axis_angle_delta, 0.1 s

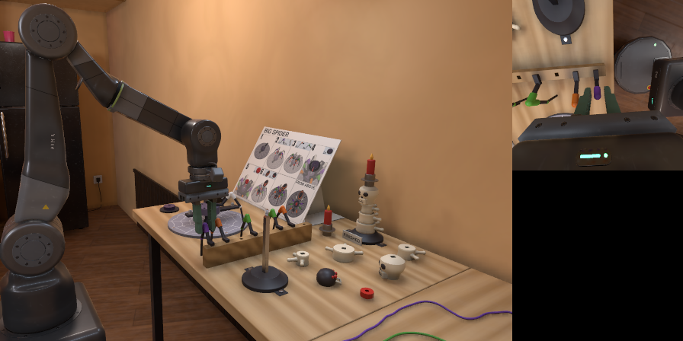R 416 -110 86, 1 -6 -100, -100 0 -1, 24. Base. Camera 20 -908 427, 55 81 -22, 83 -56 2

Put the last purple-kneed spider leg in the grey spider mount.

position: 0.0 0.0 -0.3; rotation: -0.20 -0.98 0.04 0.1; gripper: 0.0
base: 0.0 0.0 0.0
